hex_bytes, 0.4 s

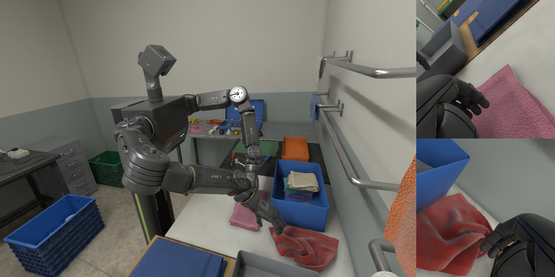R 160 542 496, 8 100 0, 92 -8 -38, 45, tips 12 11 105, 18 68 105, 3 68 106, -10 68 102, -23 70 91. L 127 590 709, -1 100 -2, 31 3 95, 60, tips 12 -3 104, 18 -76 106, 3 -76 105, -11 -76 102, -24 -77 91. Base. Camera 1447, -4 38 93, 100 9 0

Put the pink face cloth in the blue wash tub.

7DE87981A81E7E180470A8008008008008008008008008008008008008008008008097FB8C57E780B88D41C800800800800800800800800800800800800800800800800800800
